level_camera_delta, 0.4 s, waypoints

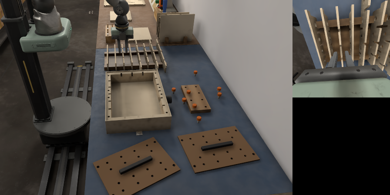R -116 616 1226, 0 100 0, 99 0 12, 24. Base. Camera 1458, 1 60 80, 100 -1 0

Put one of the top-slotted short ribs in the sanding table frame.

R500553497500500500500
